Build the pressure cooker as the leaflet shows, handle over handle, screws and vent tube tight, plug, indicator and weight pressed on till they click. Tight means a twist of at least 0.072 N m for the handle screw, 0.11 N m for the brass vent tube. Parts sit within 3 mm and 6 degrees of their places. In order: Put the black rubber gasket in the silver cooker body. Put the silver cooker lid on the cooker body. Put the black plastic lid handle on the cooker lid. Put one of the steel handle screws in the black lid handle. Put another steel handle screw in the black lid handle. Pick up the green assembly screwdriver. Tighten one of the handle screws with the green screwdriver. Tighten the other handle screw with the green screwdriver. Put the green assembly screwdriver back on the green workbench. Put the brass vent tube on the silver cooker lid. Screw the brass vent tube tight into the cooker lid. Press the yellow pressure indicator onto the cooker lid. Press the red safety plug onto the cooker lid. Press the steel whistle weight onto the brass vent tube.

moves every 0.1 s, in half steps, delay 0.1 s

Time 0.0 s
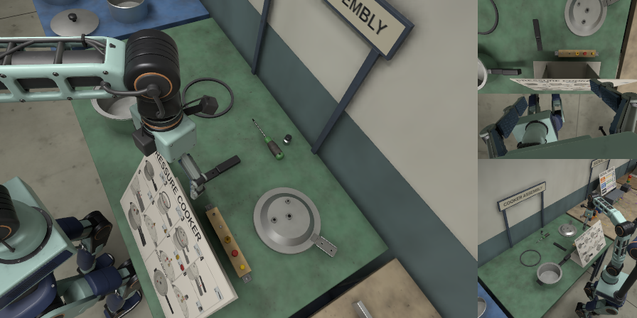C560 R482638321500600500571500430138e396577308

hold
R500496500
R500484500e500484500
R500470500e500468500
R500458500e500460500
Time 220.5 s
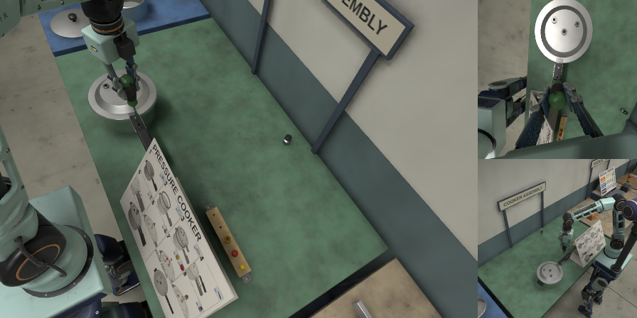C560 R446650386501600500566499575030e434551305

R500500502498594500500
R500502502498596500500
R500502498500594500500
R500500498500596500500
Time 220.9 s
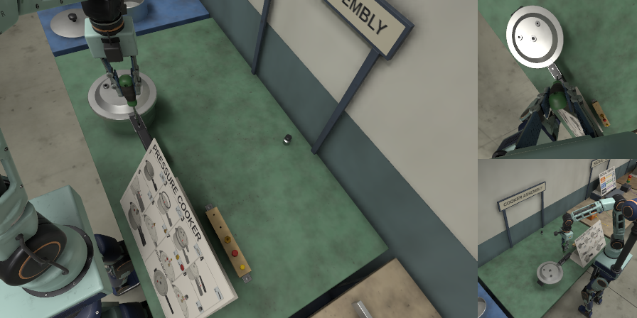C560 R446650387501600500597499523030e433551305

R500500498500594500500
R502502500498592502500
R502502498500594502500
R498502498500596500500
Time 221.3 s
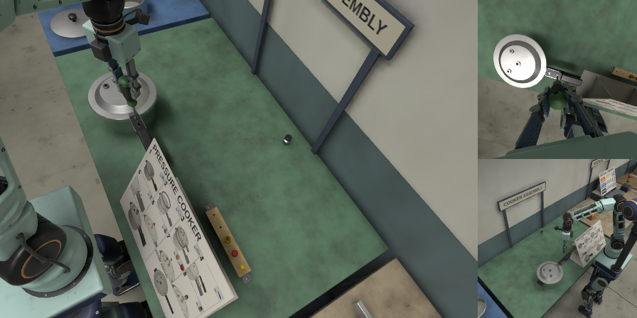C560 R447650386500600500584500446030e432551305

R500500500498596500500
R498500500498594500500
R498502498500594500500
R498502498500594500500
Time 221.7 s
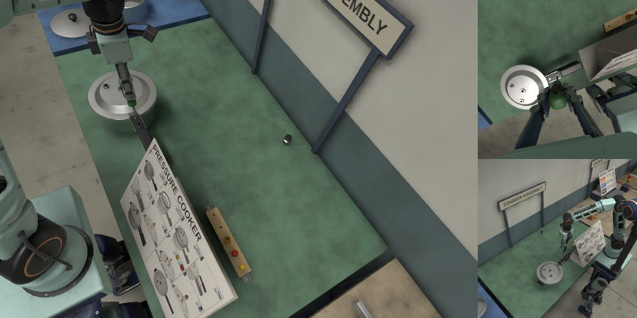C560 R446650386500600500528500404030e431551305

R498502498500596500500
R500500500498594502500
R500502502498594502500
R498502502498596500500
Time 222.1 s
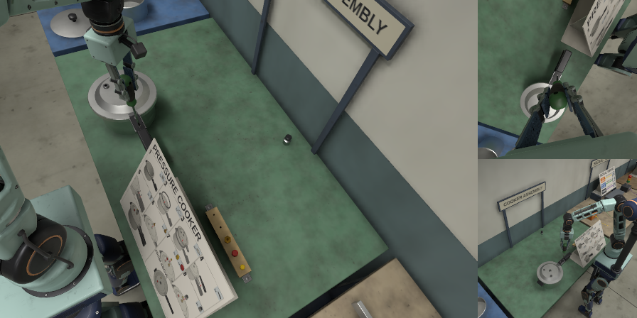C560 R446650386500600500458500409030e430551305

R498502498500568500500
R498502498500530500500
R500502500
hold
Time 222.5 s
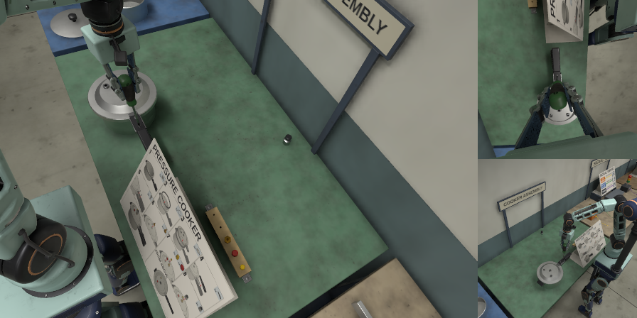C560 R446650386500600500425500433030e429551305

R498502498500500500500
R498498498
R500492500
R502490502498470502500
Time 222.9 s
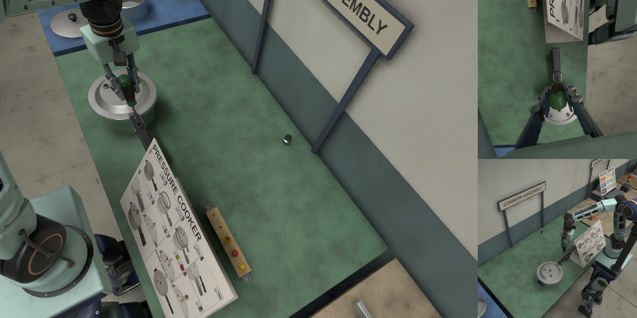C560 R446650386500600501425501434030e429551305

R504492501500424502500
R502498502500396500500
R500500502500388500500
R500500502500384500500
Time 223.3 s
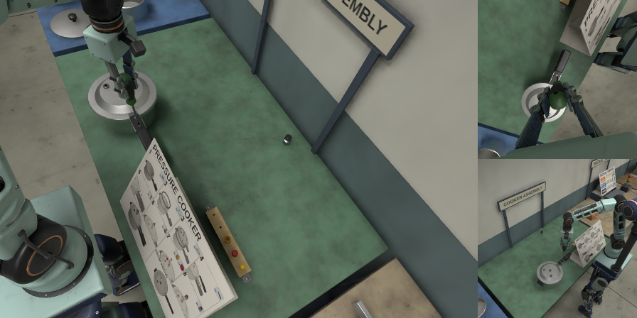C560 R446648386500600500475500403030e430551305

R500498498502388500500
R502498498502388500500
R500500502500386500500
R500500502500384500500
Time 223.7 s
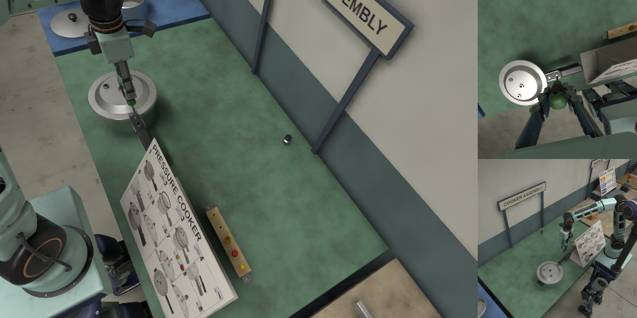C560 R446648386500600500547500412030e431551304

R500500502500386500500
R502500502500386502500
R500500502500388500500
R500500502500388500500
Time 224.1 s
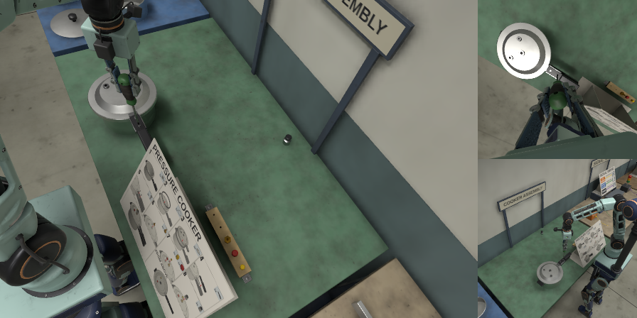C560 R446648386500600500599500489030e432551305

R498498498502386500500
R498498498502386500500
R498500502500386500500
R500500502500388500500
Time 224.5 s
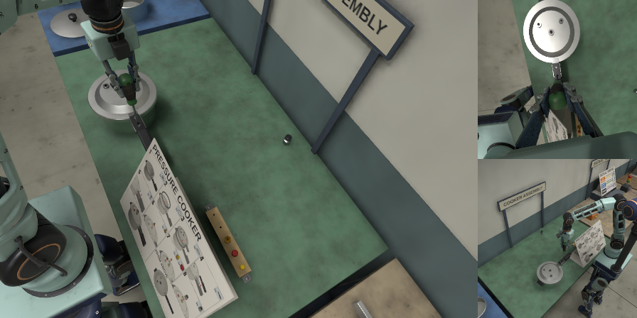C560 R446648386500600500573500568030e433551304

R500500500500386500500
R499498496502388500500
R499500496502386500500
R500500500500386500500
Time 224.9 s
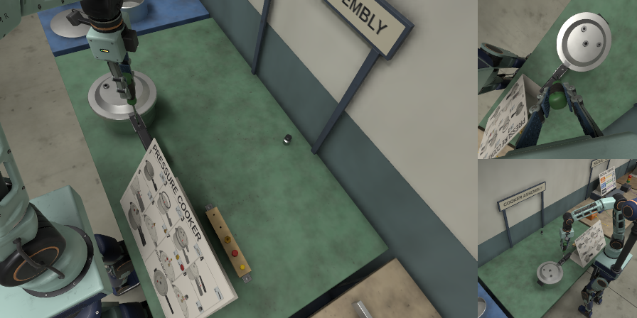C560 R446648386500600500497500600030e435551304

R502500502500386500500
R500502502500414500500
R498508498500462500500
R498510500
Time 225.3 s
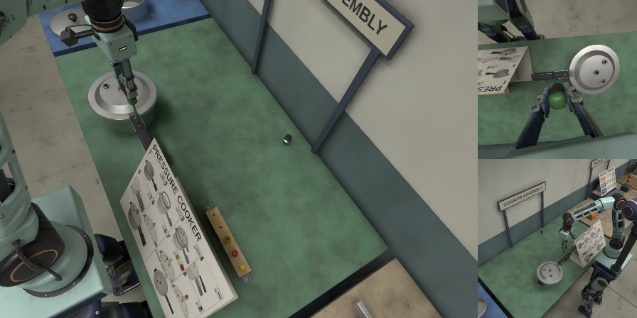C560 R446649386500600500433500574030e436551304

hold
R500502500
hold
hold
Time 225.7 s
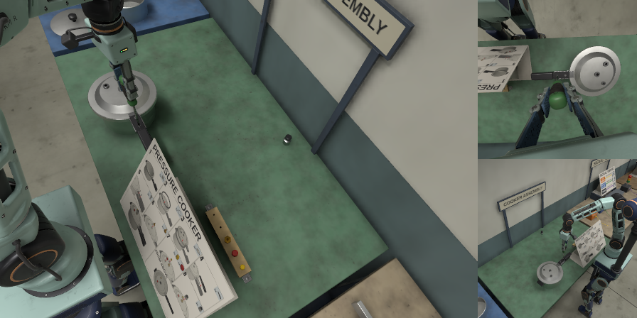C560 R446650386500600500432500574030e437552304

hold
hold
R502500500500524502500
R502502500500562502500
R498502500500588500500
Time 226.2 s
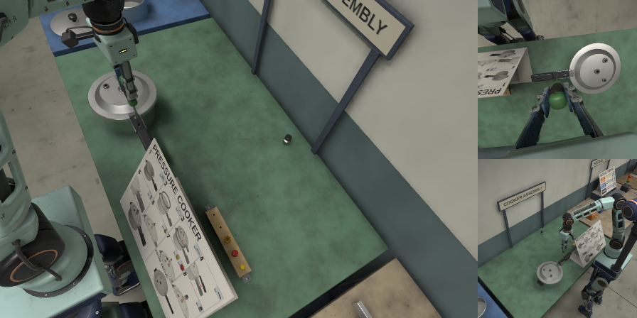C560 R446650386500600500443500582030e437552304

R500500502498594500500
R500502502498594500500
R500502500500594500500
R500500498500594500500
